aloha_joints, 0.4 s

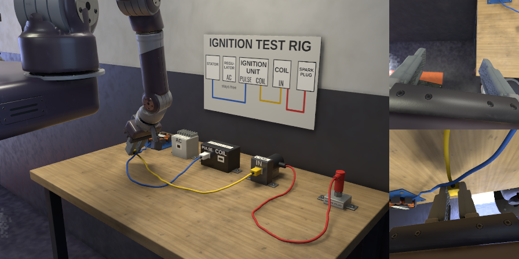R joints -13 61 32 77 -71 -34 14, 469 31 58, 19 59 -78, -96 29 -1, 19. L joints 62 0 35 141 115 41 -18, 298 349 299, 68 2 -73, -27 -92 -27, 94. Torso joints 888. Base. Camera -368 -706 437, 82 50 -28, 52 -85 -1
[1.073, 0.000, 0.604, 2.454, 2.011, 0.712, -0.306, 1.00, -0.234, 1.060, 0.564, 1.345, -1.244, -0.597, 0.246, 0.20, 0.888, 0.000, 0.000, 0.000]

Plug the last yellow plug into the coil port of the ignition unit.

[1.070, 0.000, 0.604, 2.453, 2.014, 0.711, -0.305, 1.00, -0.093, 0.768, 0.763, 1.560, -0.971, -0.768, 0.030, 0.00, 0.888, 0.000, 0.000, 0.000]
